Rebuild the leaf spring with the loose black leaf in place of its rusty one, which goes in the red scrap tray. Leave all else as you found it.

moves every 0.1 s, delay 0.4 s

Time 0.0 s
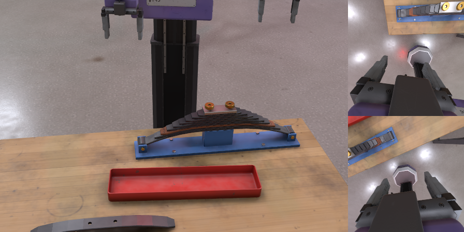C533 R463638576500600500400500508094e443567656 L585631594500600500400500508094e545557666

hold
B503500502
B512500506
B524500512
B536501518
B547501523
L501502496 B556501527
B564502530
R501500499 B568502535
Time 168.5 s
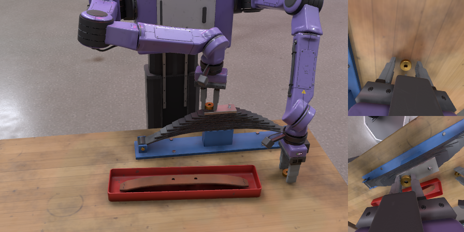C533 R530685547500600500598500481027e448615536 L589722510500600501514501401054e596605565

R498500500501574501500
R498500500501574501500e507474507
R498500500501574501500
R498500500501574501500e509474509
R498500500501574501500
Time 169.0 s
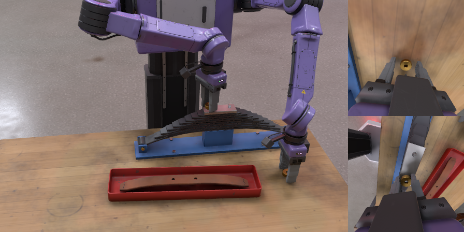C533 R530685547501600500546500411027e450607537 L589722510500600501514501401054e596605565

R498500500501574501500e512473512
R498500500501574501500
R498500500501574501500e515472516
R498500500501575501500
R498500500501575501500e518473519
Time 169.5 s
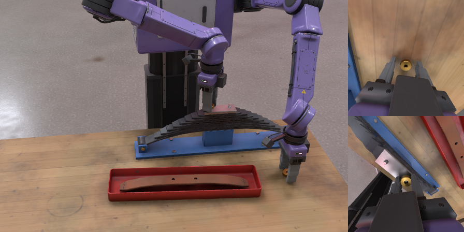C533 R530685547501600500446500416027e453595541 L589722510500600501514501401054e596604565

R498500500500571501500
R498500500500552501500
hold
hold
hold
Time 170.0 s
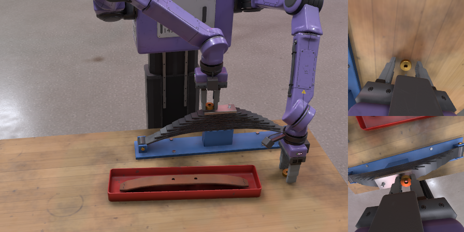C533 R530685547501600501400501504027e460583547 L589722510500600501514501401054e596605565

hold
R498500500500503501527 L499499500500499500460
L499499500500499500460
L499500500500500500464
R500500500500501500500 L500500500
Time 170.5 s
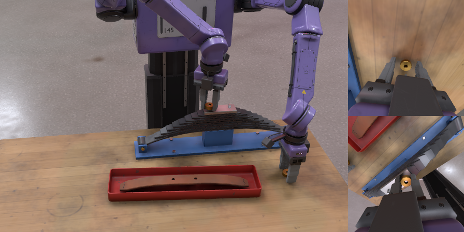C533 R530685547501600501407500537027e464579552 L589722510500600501514501401054e596605565

R501499500 L500499500
R501493500e495499499 L501492500
R499485500e491496501 L500483500
R495472498e483490505 L498468502500499500500
R489462496e475485508 L494454505500498500500
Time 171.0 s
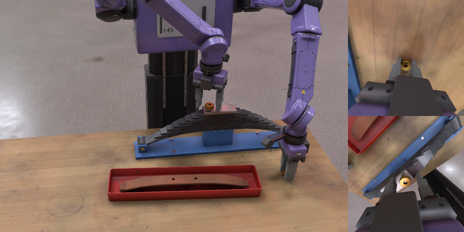C533 R530685547500600501408500539054e464578552 L589722510500600501514501401027e596605565

R476460489e463484509 L485446513500495500500
R460467483e452487507 L476444523500493500500
R446477477e443493507 L465450534500489500500
R437483474e438498508 L457456540501487500500
R434486472e437502511 L452461545501485500500
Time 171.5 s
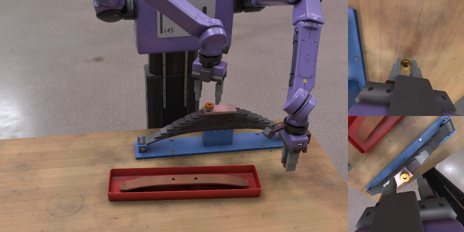C533 R528676546500600501408500539054e459576553 L588711510500600500515500401027e596598567

R433487472e437505514 L450463547501485500500
R435488472e441508516 L451463548501484500500
R437489474e445511517 L451464548501484500500
R446497477e457513514 L452465546501485500500
R458506482e469513508 L454468544501486500500
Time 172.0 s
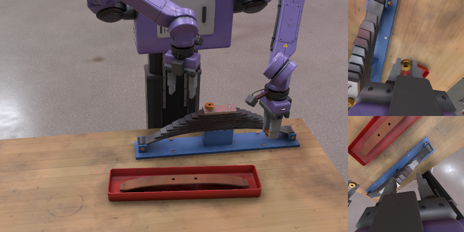C533 R505667536501600501408501539054e436573556 L573692524500600500531500405027e589576577

R474514488 L462479537501488500500
R487517494 L470493529501490500500
R496514498 L482507518e477497506
L490515509e481503497
L497513503500499501500
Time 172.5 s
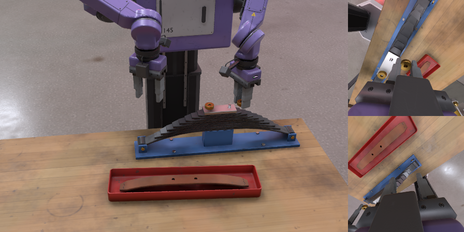C533 R483665526501600501408501539054e415577562 L553677543500600500551499414027e575560593

hold
L500502501
R500499500
hold
hold
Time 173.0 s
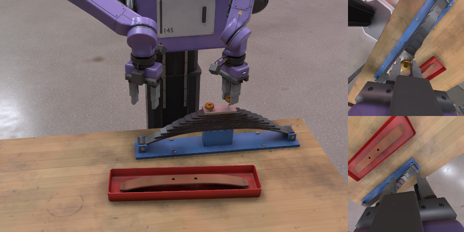C533 R481669525500600501408500539054e413579561 L546680549500600501557500418027e566558596

hold
hold
R500500500 L500500499
hold
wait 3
L500502502500495500500
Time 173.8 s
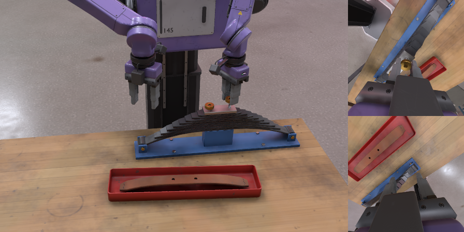C533 R481669525500600501408500539054e413579561 L546680549500600500557500418027e566558596

L501504503500491500500
L501508502500491500500
L500509501
hold
L500504500
hold
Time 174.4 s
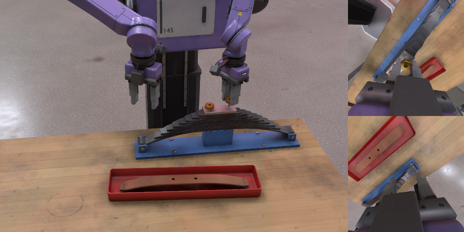C533 R481669525500600501408500539054e413579561 L546681549500600500560500420027e565558596

R500500500
hold
hold
L500502500
L500503500500504500500
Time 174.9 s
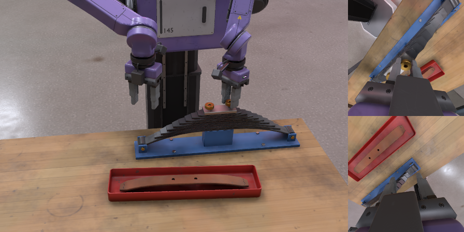C533 R481669525500600501408500539054e413579561 L547683549500600500564500423027e564559594

L500504500500524500500
L500503501500547500500
L500503501500566500500e532506488
L499503501500574500500
L499503501500576500500e541511487
L499503501500576500500
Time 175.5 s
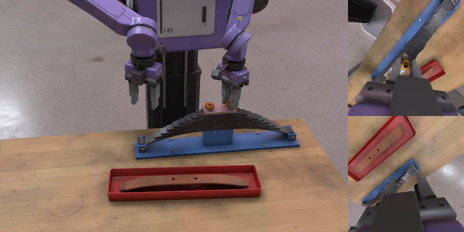C533 R481669525500600501408500539054e413579561 L547684549500600500559500419027e565560594

L499503501501576500500
L499503501501576500500e542520487
L499503502501576500500
L500503502501576501500
L500503502501576501500e540528489
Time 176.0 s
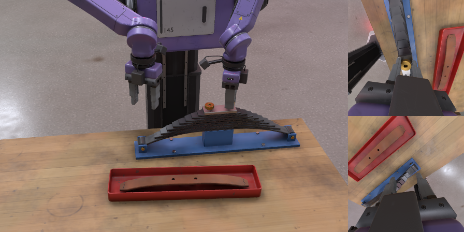C533 R481669525500600501408500539054e413579561 L547684549501600500464500407027e579563589

L500503502501576500500
L500503502501576500500e536532490
L500503502501575500500
L500503502501575500500e529533492
L500503502501576500500
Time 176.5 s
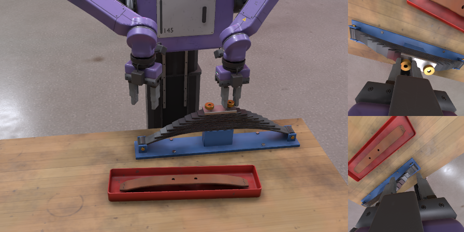C533 R481669525500600501408500539054e413579561 L547684549500600500401500487027e595571586

L501503502501576500500e523531494
L501503502501576500500
L501503501501576499500e518529495
L501503501500576499500
L501503501500576500500e514528497
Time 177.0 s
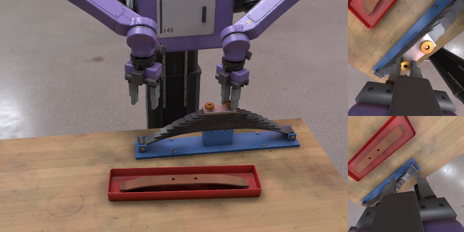C533 R481669525500600501408500539054e413579561 L546684549500600500441500581027e608583583

L501503501500576500500
L501503501500576500500e510527497
L501503501500576500500
L501503501500576500500e509526498
L500503500500576500500
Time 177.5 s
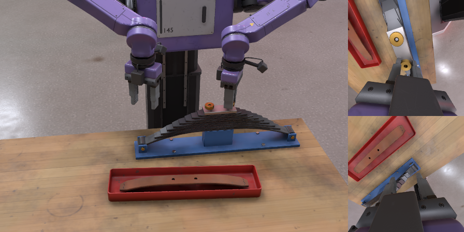C533 R481669525500600501408500539054e413579561 L546684549500600500544500590027e616594582

L500503500500576500500e508525499
L500503500500576500500
L500503500500576500500
L500503500500576500500e505522500
L500503501500576500500
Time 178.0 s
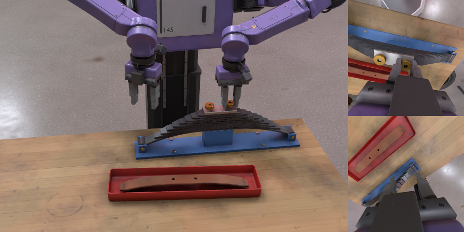C533 R481669525500600501408500539054e413579561 L547684549500600500600500504027e620603581

L500503501500572500500
L500503501500552500500
L499503501500529500500
hold
hold
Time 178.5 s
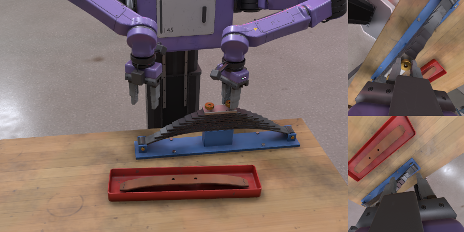C533 R481669525500600501408500539054e413579561 L547684549500600500551500414027e622611581

hold
R500500500 L499503501500500500512
hold
hold
hold
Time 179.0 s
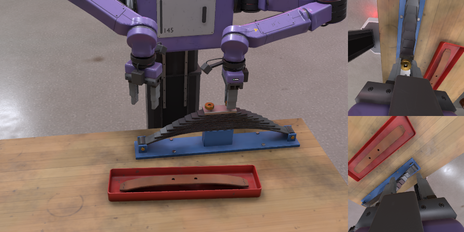C533 R481669525500600501408500539054e413579561 L547684549500600500507500400027e623614581

L501500500500496500500e502503501
L501500500500476500500e499497500
L500500500500452500500
L500500500500433500500e496485499
L500499500500425500500
L500499500500423500500
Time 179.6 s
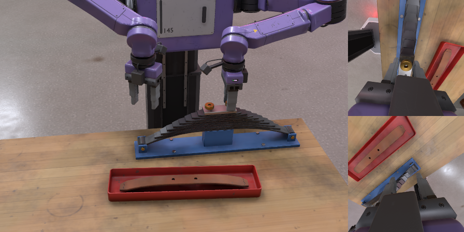C533 R481669525500600501408500539054e413579561 L546685550500600500508500400039e623614581

L500500500500423500500e495481500
L500500500500423500500
L500500500500423500500
L500499500500423499500e492478500
L500499500500423499500
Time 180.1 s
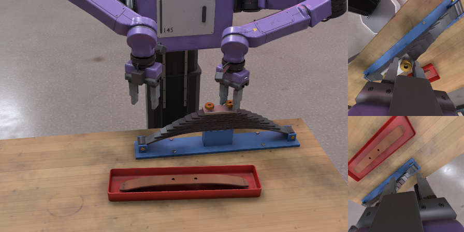C533 R481669525500600501408500539054e413579561 L547685550500600500580500440039e621609581

L500500501500423499500e490479500
L500500500500423500500
L500500500500423500500e488477502
L500499500500423500500
L500499500500423500500e484475502
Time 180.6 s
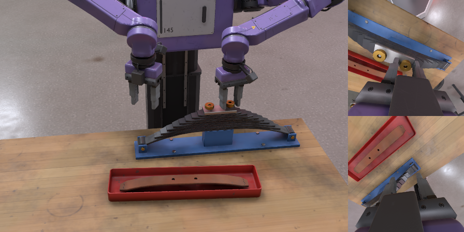C533 R481669525500600501408500539054e413579561 L547685550500600501589500545039e618600581

L500499500500423500500
L500500500500423500500e481474503
L500500500500424499500
L500500500500423499500e476473504
L500499500500423499500
